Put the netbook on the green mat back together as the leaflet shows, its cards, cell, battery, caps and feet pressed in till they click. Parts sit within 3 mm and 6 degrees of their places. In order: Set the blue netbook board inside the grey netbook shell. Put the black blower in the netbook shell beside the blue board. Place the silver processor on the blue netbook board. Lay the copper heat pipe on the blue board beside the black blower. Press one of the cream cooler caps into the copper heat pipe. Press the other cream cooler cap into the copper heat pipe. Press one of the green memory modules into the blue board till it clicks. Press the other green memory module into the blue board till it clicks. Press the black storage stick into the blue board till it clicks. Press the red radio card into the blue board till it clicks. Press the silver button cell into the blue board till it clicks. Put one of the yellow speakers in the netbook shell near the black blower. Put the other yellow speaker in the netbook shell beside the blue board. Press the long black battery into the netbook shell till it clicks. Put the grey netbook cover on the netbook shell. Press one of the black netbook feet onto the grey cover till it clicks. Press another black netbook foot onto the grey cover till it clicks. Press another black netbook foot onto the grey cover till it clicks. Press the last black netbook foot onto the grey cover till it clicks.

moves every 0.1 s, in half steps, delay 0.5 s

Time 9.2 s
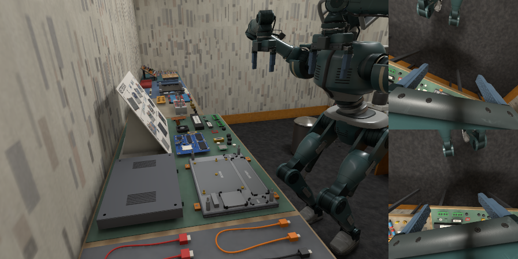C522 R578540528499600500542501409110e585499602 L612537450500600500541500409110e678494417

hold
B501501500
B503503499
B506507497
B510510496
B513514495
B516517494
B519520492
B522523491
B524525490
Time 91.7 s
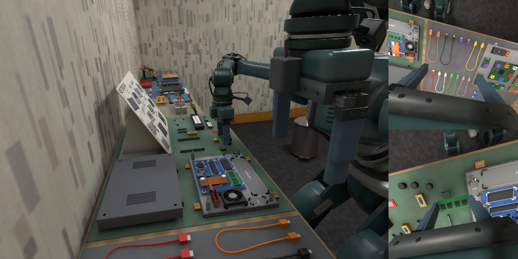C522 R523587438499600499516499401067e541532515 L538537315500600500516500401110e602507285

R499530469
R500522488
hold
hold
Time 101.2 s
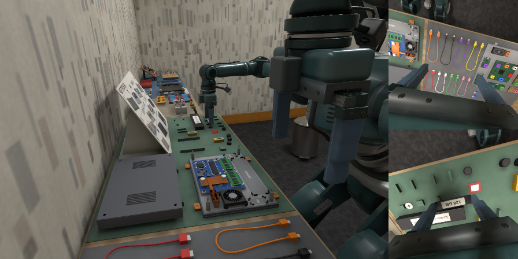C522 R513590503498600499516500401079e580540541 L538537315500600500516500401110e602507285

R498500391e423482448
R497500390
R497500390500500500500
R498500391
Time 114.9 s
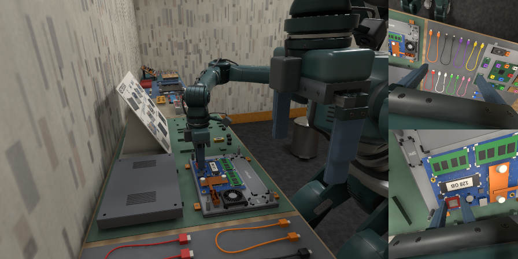C522 R502593409499600498516499401035e525534482 L538537315500600500516500401110e602507285

hold
R500498500
hold
hold
R500500500500500500480
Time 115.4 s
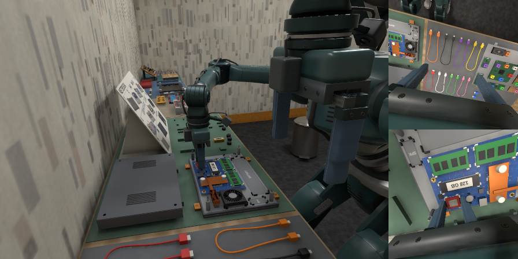C522 R502593409499600498516499401033e525533482 L538537315500600500516500401110e602507285

hold
hold
hold
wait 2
R500504500
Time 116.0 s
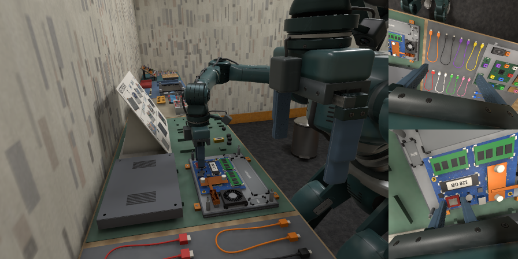C522 R502592409499600498516499401032e525533482 L538537315500600500516500401110e602507285

R500510500
R500516500
R500520500
R500528500
R501536502
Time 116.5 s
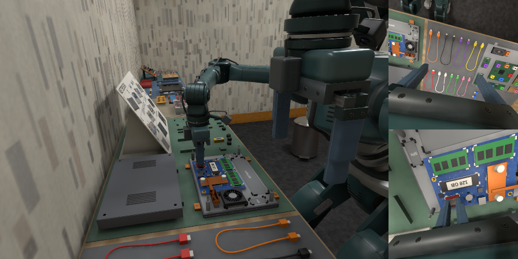C522 R502592409499600498516499401013e525533482 L538537315500600500516500401110e602507285

R501540502
R501542502
hold
hold
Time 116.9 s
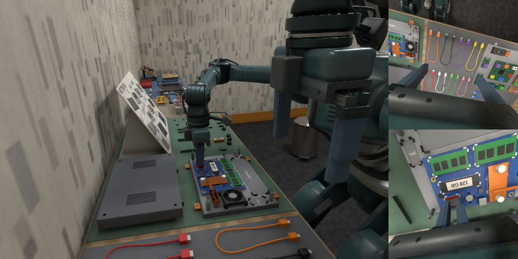C522 R502593409498600498516498401013e525534482 L539536316500600500516500401110e602507285

R500528500
R500506500
R500496500
R500494500
hold
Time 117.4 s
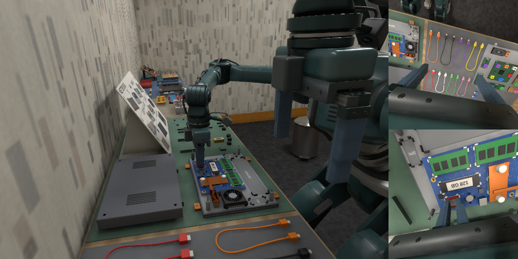C522 R502593409498600498516498401013e525534482 L539536316500600500516500401110e602507285

hold
hold
R499478503500500500516
R500458512500498500500
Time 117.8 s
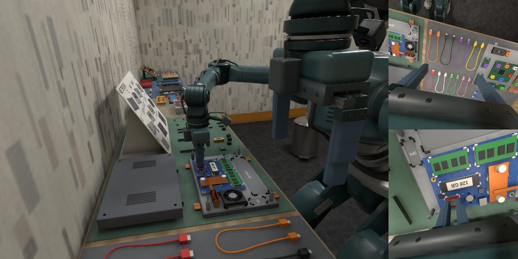C522 R502593409499600499516499401013e525534482 L538537315500600500516500401110e602507285

R503452541500490500500
R504462576500480500500e523480568
R504476602500472500500e534490592
R507488613500466500500e543498599
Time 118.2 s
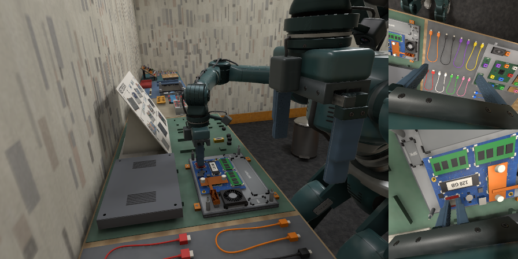C522 R502592409499600498516499401013e525534482 L538536315500600500516500401110e602507285

R508498612502462499500
R507500610502462499500
R506500601502462499500
R505500599500462500500
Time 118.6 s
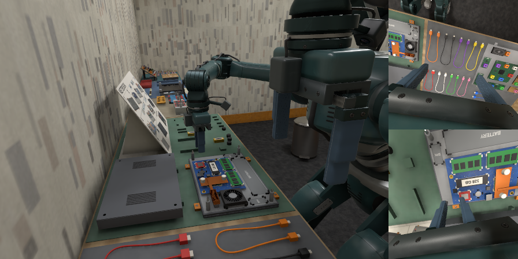C522 R503583420498600498525499403029e527530490 L538537315500600500516500401110e602507285

R506500594500462500500
R505502592500462500500
R505502592502462499500
R504500590502462499500
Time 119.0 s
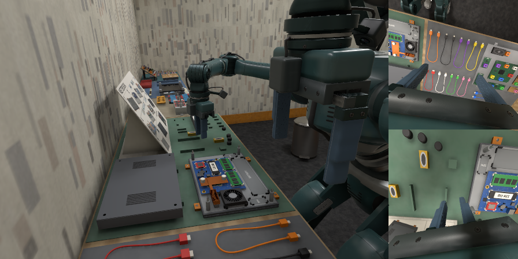C522 R504582443498600499550500413029e537531509 L538537315500600500516500401110e602507285

R504498590500460500500e558504541
R504500590500462500500e557502537
R504500590500462500500
R504500590500462500500
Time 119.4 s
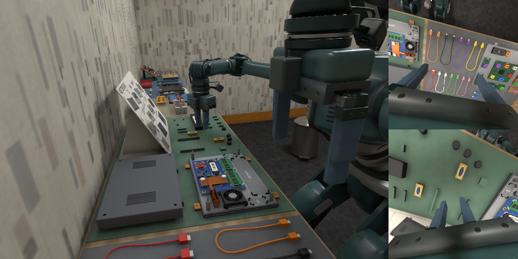C522 R505583463498600498571500430029e549534523 L538537315500600500516500401110e602507285

R505500592500462500500
R505500595501462502500
R505500599501460502500
R504500602500460500500
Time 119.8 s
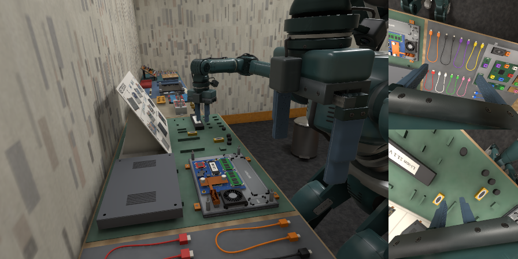C522 R506582482499600499588500452029e561535532 L538537315500600500516500401110e602507285

R504502609500462500500
R505506611501464502500
R505520607501466502500
R505532595500470500500
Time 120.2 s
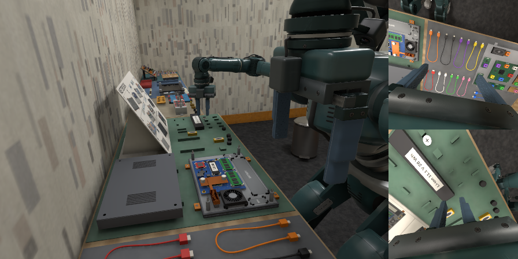C522 R507582502498600499597501478029e572538538 L538537315500600500516500401110e602507285

R503544563500482500500
R502548532501490502500
R500534512
hold
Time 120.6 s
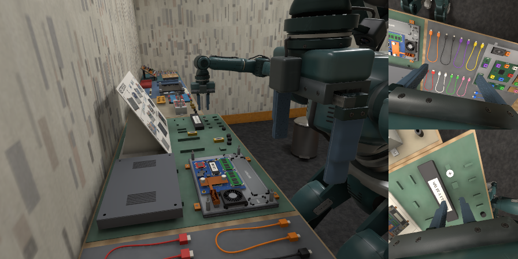C522 R508583525498600499600502504029e581539541 L538537315500600500516500401110e602507285

hold
hold
R501510497
R502520496
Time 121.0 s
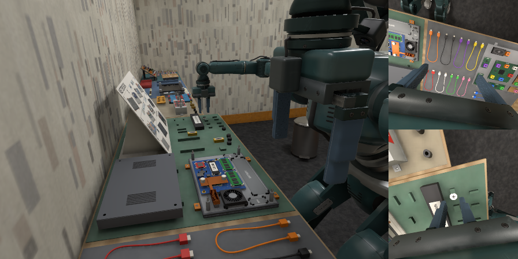C522 R508592537498600499599502516029e585540542 L538537315500600500516500401110e602507285

R502526499
R500524500
R499520498
R499514498
R500508500
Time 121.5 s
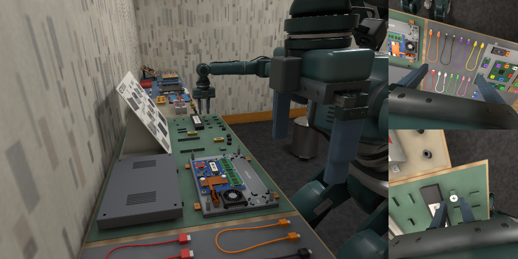C522 R508593537498600499599502516029e585540542 L538537315500600500516500401110e602507285

hold
hold
hold
R500500500499500498486
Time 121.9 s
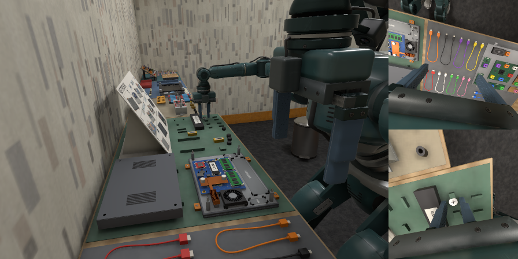C522 R508598536498600499599502516029e585540542 L538537315500600500516500401110e602507285

hold
hold
hold
R499488498
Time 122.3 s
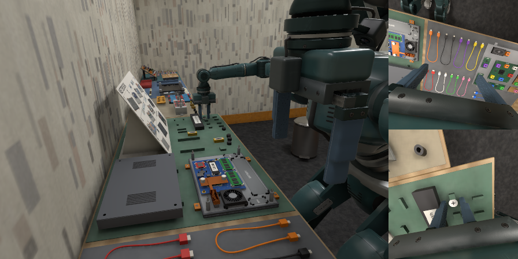C522 R508599536498600499599502516029e585541542 L538537315500600500516500401110e602507285

R501468497501500502496
R498448482
R497434459
R497442430501500497500
R498460408
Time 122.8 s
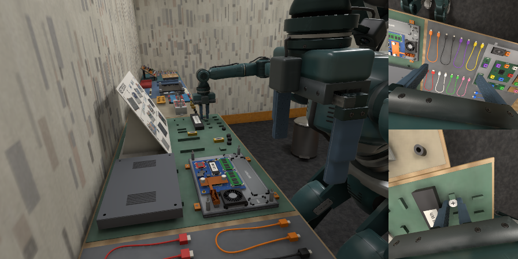C522 R508599536499600499599501516019e584540542 L538537315500600500516500401110e602507285

R498480394
R497492385
R495500386e455488486 Le502500499
R495502389
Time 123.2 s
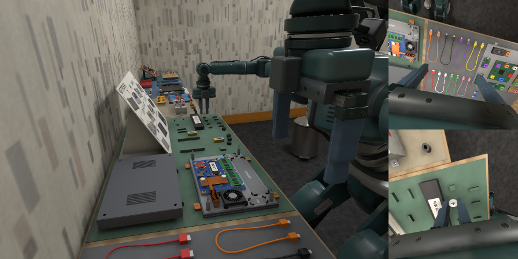C522 R508590532498600499599502516019e584540542 L538537315500600500516500401110e602507285

R496500388
R497502385500500500500
R496500388
R496500388
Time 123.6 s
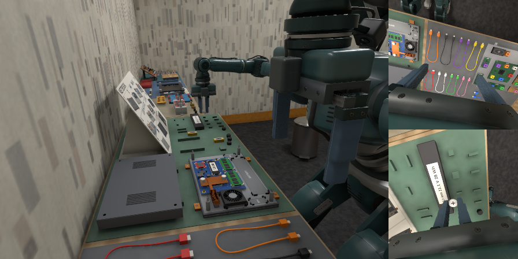C522 R508584511499600499599501516019e578539540 L538537315500600500516500401110e602507285

R495500386e428484452
R495500389e428482444
R496500388e429486439
R496502388500500500500e430488429
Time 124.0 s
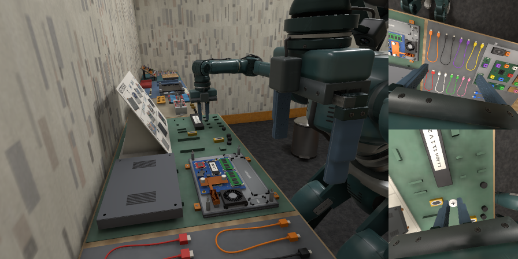C522 R507584487499600499599501516019e566537535 L538537315500600500516500401110e602507285

R495500386
R493498387
R495498386
R495502389
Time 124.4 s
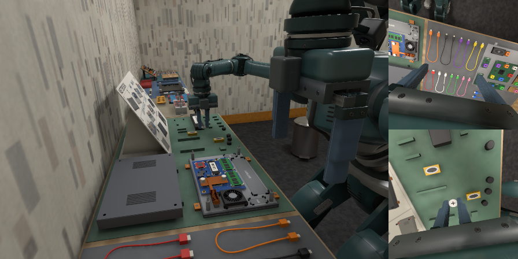C522 R506584463499600499599501516019e551534525 L538537315500600500516500401110e602506285

R493502387
R493502387e463494403
R497510392e471494404
R496520402
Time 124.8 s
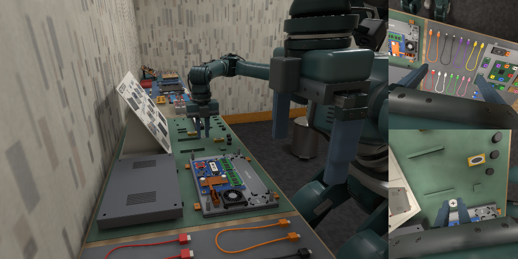C522 R505584439499600499599501516019e536532509 L538537315500600500516500401110e602507285

R496532424
R498540456
R499534484
hold
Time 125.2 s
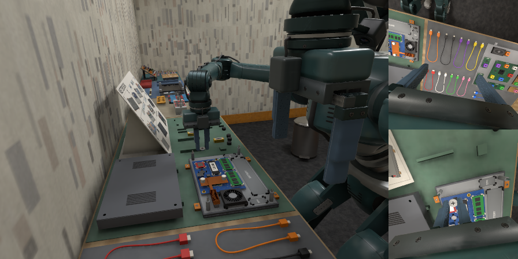C522 R504585416500600499599501516019e527531488 L538536315500600500516500401110e602507285

hold
hold
hold
R500502500
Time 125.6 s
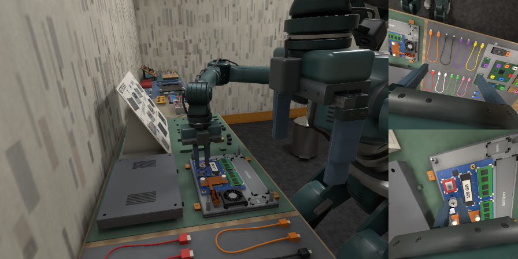C522 R504591400499600499599501516019e523534473 L538537315500600500516500401110e602507285

R500504500
R500506500
hold
R500502500
hold
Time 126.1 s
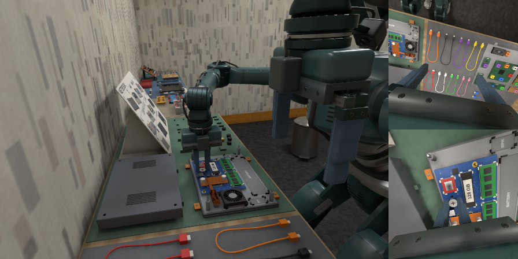C522 R504593399499600499599501516019e523535473 L538537315500600500516500401110e602507285

hold
R500500500500500500510
R500500500500500500505
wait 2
R500498500
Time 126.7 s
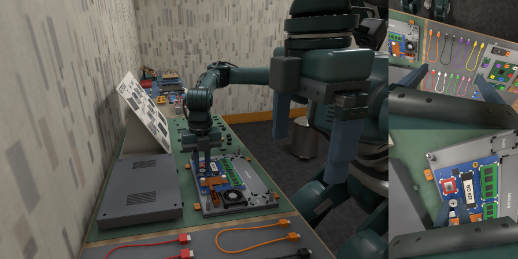C522 R504594399499600499599501516019e523535473 L538537315500600500516500401110e602507285

R501492502
R501490502
R498494501
hold
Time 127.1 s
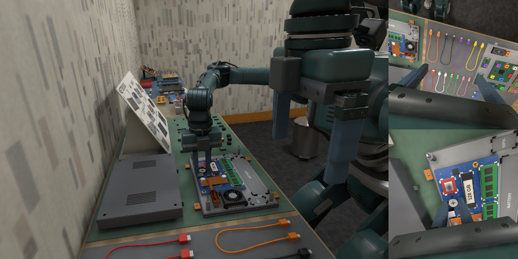C522 R504593399499600499599501516024e523535473 L538537315500600500516500401110e602507285

hold
hold
R500500500500500500484
hold
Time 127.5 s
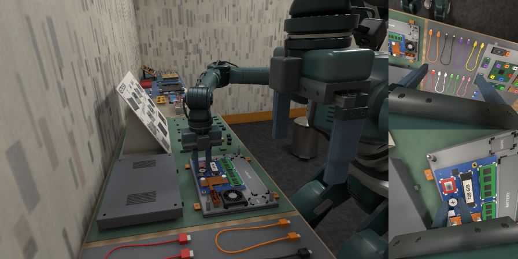C522 R504592399499600499599501516024e523535473 L538537315500600500516500401110e602507285

hold
hold
hold
hold
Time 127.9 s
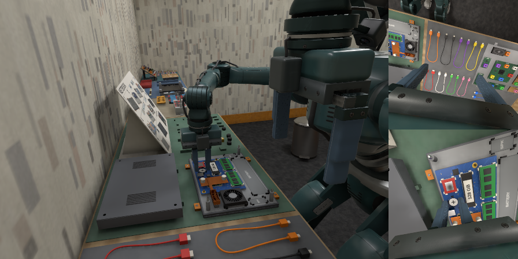C522 R504592400499600499599501516024e523535473 L538537315500600500516500401110e602507285

R500504500
R500510500
R500516500
R502520499
R503528501
R502536499
